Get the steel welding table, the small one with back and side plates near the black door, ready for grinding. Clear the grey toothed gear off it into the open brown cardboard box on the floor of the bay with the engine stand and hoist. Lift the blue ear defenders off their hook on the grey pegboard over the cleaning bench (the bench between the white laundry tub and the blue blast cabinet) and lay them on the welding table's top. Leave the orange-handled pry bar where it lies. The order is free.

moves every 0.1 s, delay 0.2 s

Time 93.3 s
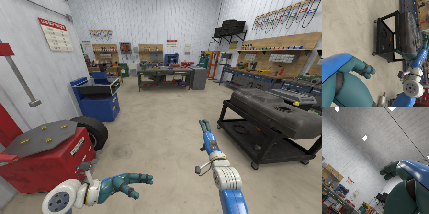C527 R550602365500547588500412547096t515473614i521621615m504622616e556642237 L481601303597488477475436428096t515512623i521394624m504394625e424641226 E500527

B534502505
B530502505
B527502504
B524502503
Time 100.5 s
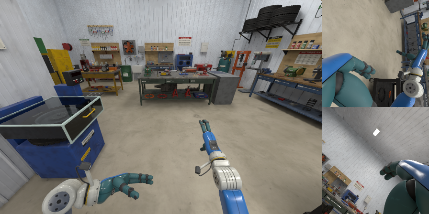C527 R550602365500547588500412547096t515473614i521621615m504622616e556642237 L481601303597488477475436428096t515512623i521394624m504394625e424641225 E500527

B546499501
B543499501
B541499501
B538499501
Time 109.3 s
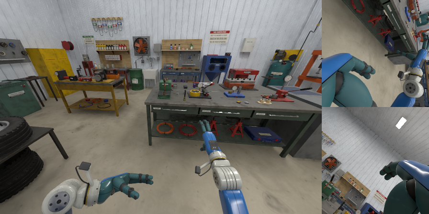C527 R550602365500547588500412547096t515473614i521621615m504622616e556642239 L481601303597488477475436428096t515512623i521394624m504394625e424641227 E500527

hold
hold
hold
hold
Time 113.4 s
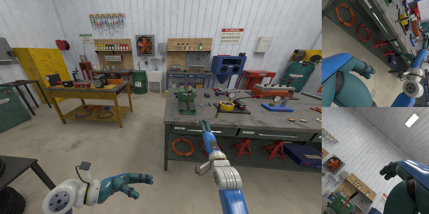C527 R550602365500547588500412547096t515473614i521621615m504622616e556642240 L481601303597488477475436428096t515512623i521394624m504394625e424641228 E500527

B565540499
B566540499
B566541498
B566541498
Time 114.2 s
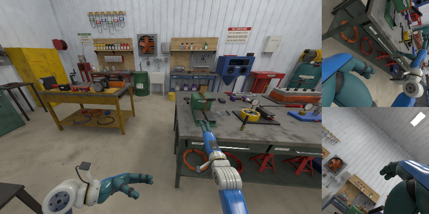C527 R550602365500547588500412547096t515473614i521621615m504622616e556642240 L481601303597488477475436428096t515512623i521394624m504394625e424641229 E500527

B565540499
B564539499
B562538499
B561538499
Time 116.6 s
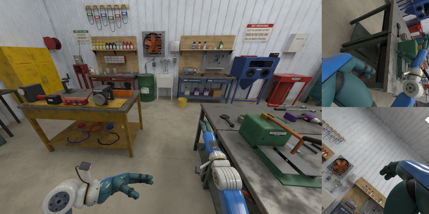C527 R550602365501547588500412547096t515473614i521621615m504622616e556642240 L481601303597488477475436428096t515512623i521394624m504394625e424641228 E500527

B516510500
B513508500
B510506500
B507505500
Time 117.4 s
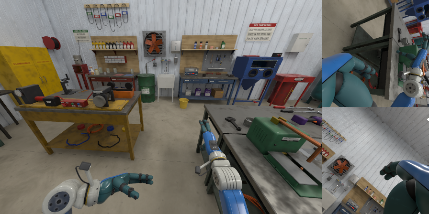C527 R550602365501547588500412547096t515473614i521621615m504622616e556642240 L481601303597488477475436428096t515512623i521394624m504394625e424641228 E500527

hold
B502500500
B505500499
B509500499
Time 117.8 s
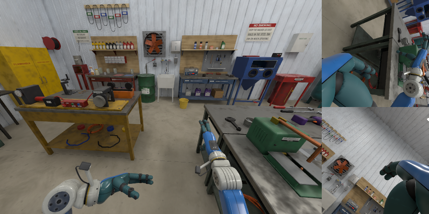C527 R550602365500547588500412547096t515473614i521621615m504622616e556642240 L481601303597488477475436428096t515512623i521394624m504394625e424641229 E500527

B512501499
B516501499
B519501498
B523500498
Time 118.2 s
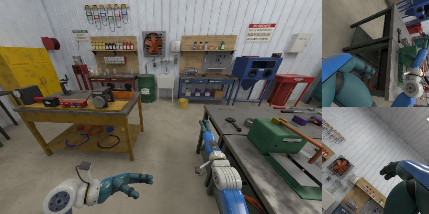C527 R550602365500547588500412547096t515473614i521621615m504622616e556642241 L481601303597488477475436428096t515512623i521394624m504394625e424641229 E500527

B526501497
B529501497
B532501497
B536501497
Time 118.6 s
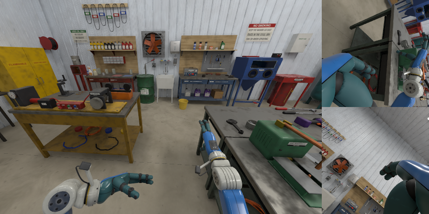C527 R550602365501547588500412547096t515473614i521621615m504622616e556642241 L481601303597488477475436428096t515512623i521394624m504394625e424641229 E500527

B539501496
B542501496
B544501496
B547502495
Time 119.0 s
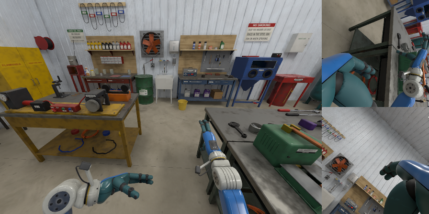C527 R550602365500547588500412547096t515473614i521621615m504622616e556642241 L481601303597488477475436428096t515512623i521394624m504394625e424641229 E500527

B550502495
B553501495
B556501495
B558502494
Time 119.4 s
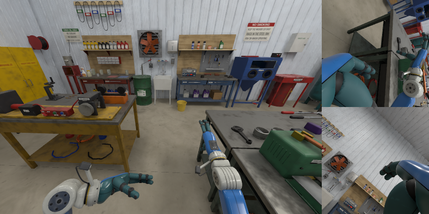C527 R550602365500547588500412547096t515473614i521621615m504622616e556642240 L481601303597488477475436428096t515512623i521394624m504394625e424641229 E500527

B560502494
B563501494
B564501494
B566502494
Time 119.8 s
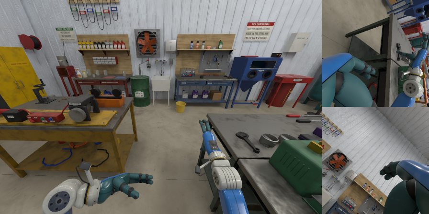C527 R550602365500547588500412547096t515473614i521621615m504622616e556642240 L481601303597488477475436428096t515512623i521394624m504394625e424641229 E500527

B568502493
B569502493
B571502493
B572502493
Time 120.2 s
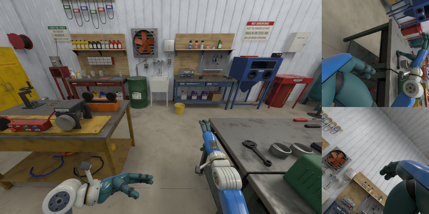C527 R550602365500547588500412547096t515473614i521621615m504622616e556642240 L481601303597488477475436428096t515512623i521394624m504394625e424641229 E500527

B573502493
B574502493
B576502493
B576502493
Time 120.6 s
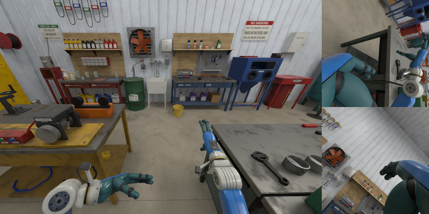C527 R550602365500547588500412547096t515473614i521621615m504622616e556642240 L481601303597488477475436428096t515512623i521394624m504394625e424641228 E500527

B577502492
B577502492
B578502492
B578502493
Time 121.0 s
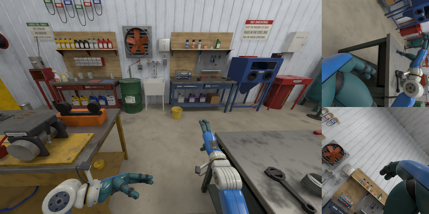C527 R550602365500547588500412547096t515473614i521621615m504622616e556642240 L481601303597488477475436428096t515512623i521394624m504394625e424641228 E500527

B577502493
B578502492
B577502492
B577502493
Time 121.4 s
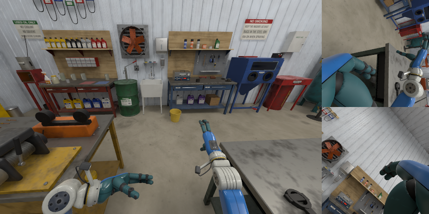C527 R550602365500547588500412547096t515473614i521621615m504622616e556642240 L481601303597488477475436428096t515512623i521394624m504394625e424641229 E500527

B575502493
B575502493
B574502493
B573502493
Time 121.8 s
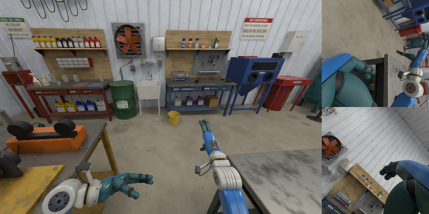C527 R550602365500547588500412547096t515473614i521621615m504622616e556642240 L481601303597488477475436428096t515512623i521394624m504394625e424641228 E500527

B572502493
B571502493
B569502493
B567502493
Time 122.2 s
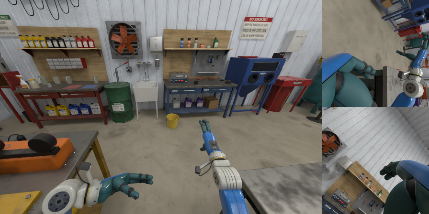C527 R550602365500547588500412547096t515473614i521621615m504622616e556642240 L481601303597488477475436428096t515512623i521394624m504394625e424641228 E500527

B565502494
B563501494
B560501494
B559502494
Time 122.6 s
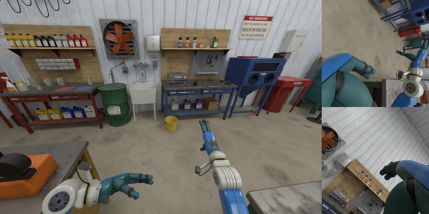C527 R550602365500547588500412547096t515473614i521621615m504622616e556642240 L481601303597488477475436428096t515512623i521394624m504394625e424641228 E500527

B557502495
B554501495
B551501495
B548502495
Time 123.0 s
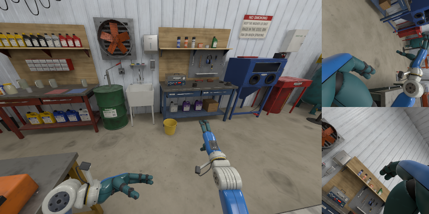C527 R550602365500547588500412547096t515473614i521621615m504622616e556642240 L481601303597488477475436428096t515512623i521394624m504394625e424641228 E500527

B546502495
B543501496
B540501496
B537501496
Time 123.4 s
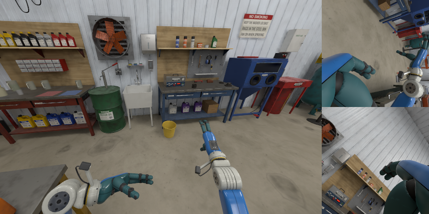C527 R550602365500547588500412547096t515473614i521621615m504622616e556642240 L481601303597488477475436428096t515512623i521394624m504394625e424641228 E500527

B534501497
B531501497
B527501497
B523501498
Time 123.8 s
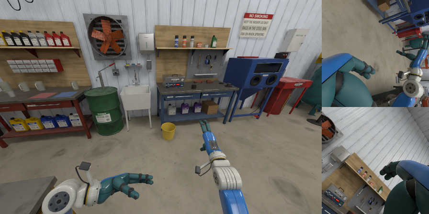C527 R550602365500547588500412547096t515473614i521621615m504622616e556642239 L481601303597488477475436428096t515512623i521394624m504394625e424641228 E500527

B520500498
B518500498
B514500499
B510501499
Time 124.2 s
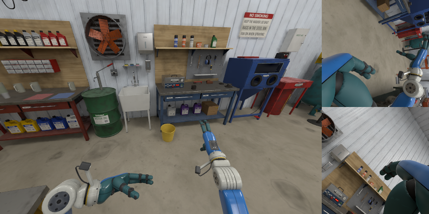C527 R550602365500547588500412547096t515473614i521621615m504622616e556642239 L481601303597488477475436428096t515512623i521394624m504394625e424641228 E500527

B507501499
hold
hold
hold
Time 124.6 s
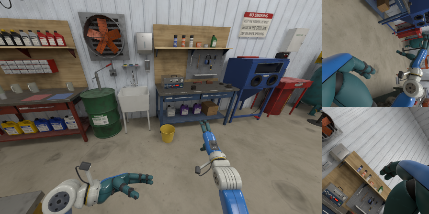C527 R550602365500547588500412547096t515473614i521621615m504622616e556642239 L481601303597488477475436428096t515512623i521394624m504394625e424641228 E500527

hold
hold
hold
hold
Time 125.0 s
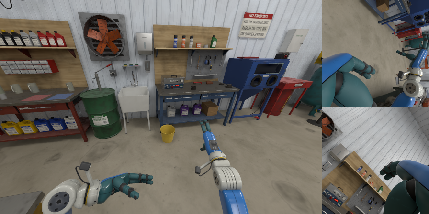C527 R550602365500547588500412547096t515473614i521621615m504622616e556642240 L481601303597488477475436428096t515512623i521394624m504394625e424641229 E500527

hold
hold
B501500500
B504500498
B508500497
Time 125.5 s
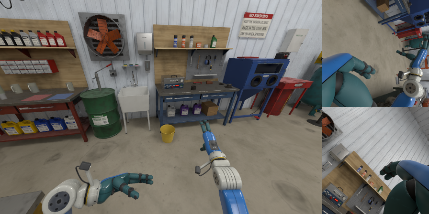C527 R550602365500547588500412547096t515473614i521621615m504622616e556642240 L481601303597488477475436428096t515512623i521394624m504394625e424641228 E500527

B512500496
B516500494
B520500492
B524501491
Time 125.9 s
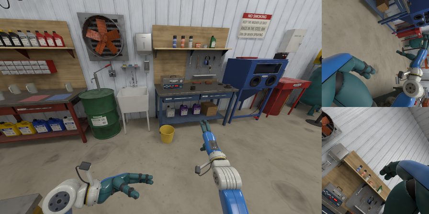C527 R550602365500547588500412547096t515473614i521621615m504622616e556642241 L481601303597488477475436428096t515512623i521394624m504394625e424641229 E500527

B528501490
B531500489
B535500487
B538500486
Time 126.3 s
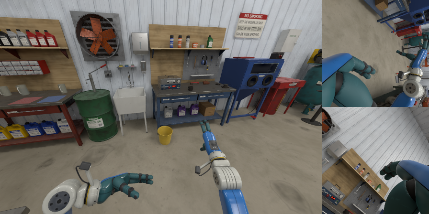C527 R550602365500547588500412547096t515473614i521621615m504622616e556642241 L481601303597488477475436428096t515512623i521394624m504394625e424641229 E500527

B542500485
B545500484
B547500482
B551500481
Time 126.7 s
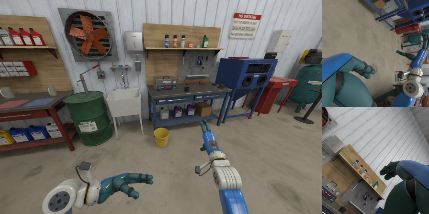C527 R550602365500547588500412547096t515473614i521621615m504622616e556642241 L481601303597488477475436428096t515512623i521394624m504394625e424641229 E500527

B554500480
B557500479
B559500478
B562500477
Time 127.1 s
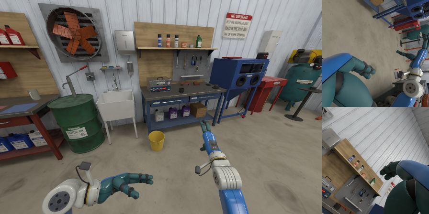C527 R550602365500547588500412547096t515473614i521621615m504622616e556642241 L481601303597488477475436428096t515512623i521394624m504394625e424641229 E500527

B564500476
B566499476
B568499475
B570500474
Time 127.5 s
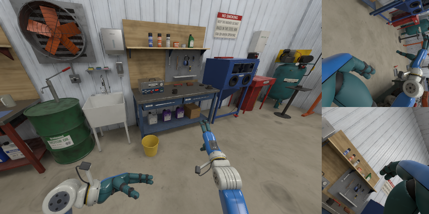C527 R550602365500547588500412547096t515473614i521621615m504622616e556642240 L481601303597488477475436428096t515512623i521394624m504394625e424641229 E500527

B571500474
B573500473
B575499473
B575499472
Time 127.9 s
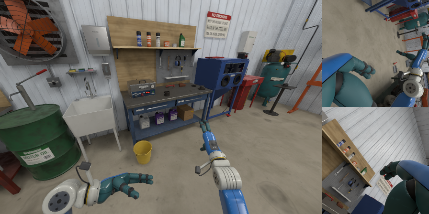C527 R550602365500547588500412547096t515473614i521621615m504622616e556642240 L481601303597488477475436428096t515512623i521394624m504394625e424641229 E500527

B576499472
B577500472
B578499471
B577499471
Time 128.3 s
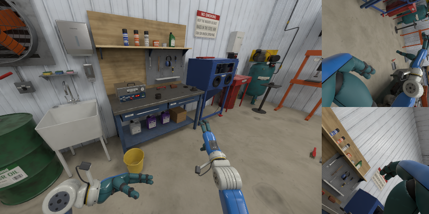C527 R550602365501547588500412547096t515473614i521621615m504622616e556642240 L481601303597488477475436428096t515512623i521394624m504394625e425641228 E500527

B578499471
B578500471
B577499472
B576499472
